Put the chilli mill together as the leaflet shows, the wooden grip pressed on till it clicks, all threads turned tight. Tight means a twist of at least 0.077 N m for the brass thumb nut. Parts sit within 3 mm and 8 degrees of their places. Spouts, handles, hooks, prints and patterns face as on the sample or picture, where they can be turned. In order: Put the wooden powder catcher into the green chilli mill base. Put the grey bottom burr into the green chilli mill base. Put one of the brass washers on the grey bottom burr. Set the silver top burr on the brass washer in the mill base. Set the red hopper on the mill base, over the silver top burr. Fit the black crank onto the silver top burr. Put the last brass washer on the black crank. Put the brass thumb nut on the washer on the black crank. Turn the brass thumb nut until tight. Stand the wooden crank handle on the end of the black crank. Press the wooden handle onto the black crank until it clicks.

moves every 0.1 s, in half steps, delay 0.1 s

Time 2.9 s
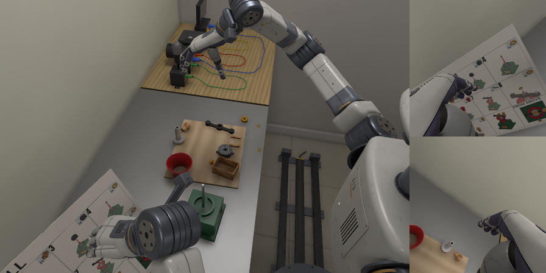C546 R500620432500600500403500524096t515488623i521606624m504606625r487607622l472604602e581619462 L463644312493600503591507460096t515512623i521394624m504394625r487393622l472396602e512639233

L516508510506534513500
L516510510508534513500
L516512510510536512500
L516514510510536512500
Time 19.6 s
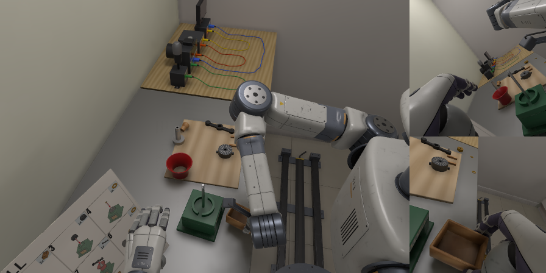C546 R533695352477597511545501589050t515514624i524579625m506579625r490542556l478542551e530626398 L476656323504582557495557418096t515512623i521394624m504394625r487393622l472396602e523666225

R481512495500478502500
R484508501500488502500
hold
hold
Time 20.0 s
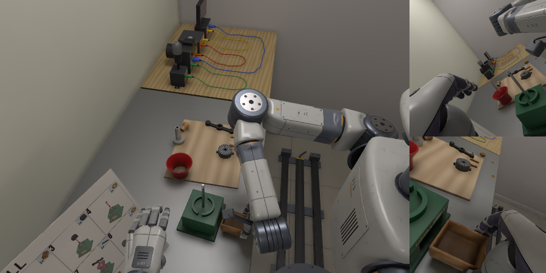C546 R529697351475597508532501595050t515514624i524579625m506579625r490542556l478542551e529628398 L476656323504582557495557418096t515512623i521394624m504394625r487393622l472396602e523666225

hold
R498496500
R496494503502500502500
R492494503
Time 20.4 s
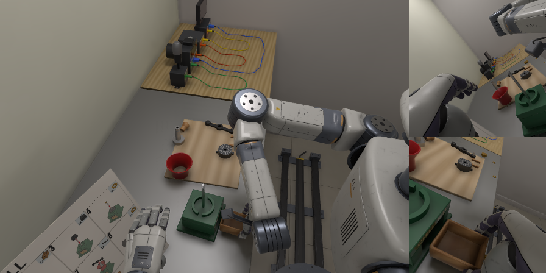C546 R529697352475596508532501595050t515514624i524579625m506579625r490542556l478542551e529628398 L476656323504582557495557418096t515512623i521394624m504394625r487393622l472396602e523666225

R490498504
R492504503
R494506503
R492504503e502490498
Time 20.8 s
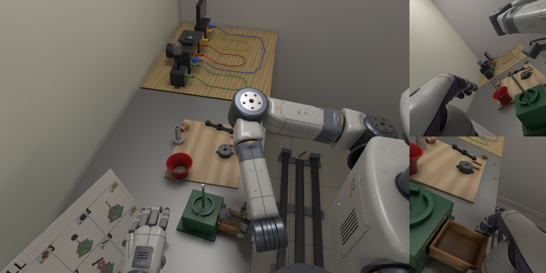C546 R527697352474596509532500595050t515514624i524579625m506579625r490542556l478542551e529628399 L476656323504582557495557418096t515512623i521394624m504394625r487393622l472396602e523666225

R489500504e503482495
R490498502
hold
hold
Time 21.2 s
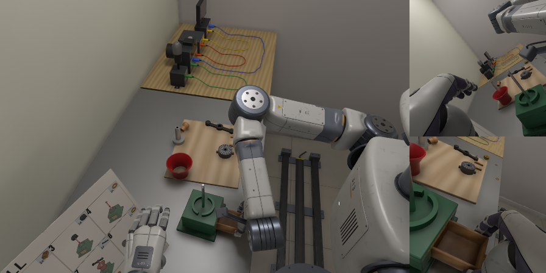C546 R526697353474596509532500595050t515514624i524579625m506579625r490542556l478542551e530625398 L476656323504582557495557418096t515512623i521394624m504394625r487393622l472396602e523666225

hold
R485500507e504480497
R467500512t503525495i498487498m500488498r500501500e506468499
R460500513t501509499i499496499m500496499e506472501
R464500512t500499500i500501500m500501500r500499500
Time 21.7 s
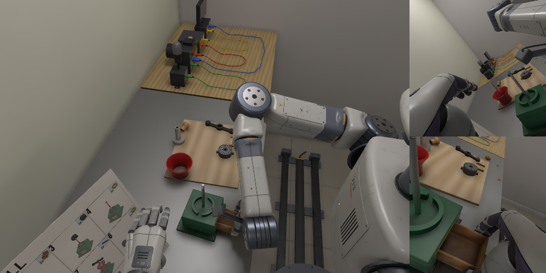C546 R523697354474596509532500595050t515514624i524579625m506579625r490542556l478542551e530622398 L476656323504582557495557418096t515512623i521394624m504394625r487393622l472396602e523666225

R475498508t499497500i501503500m500503500r500499500
Rt500495500i501505500m500505500
R500500500t500492500i500509500m500510500r500500503l500498504
Rt500494500i500505500m500506500r500499503l500499503
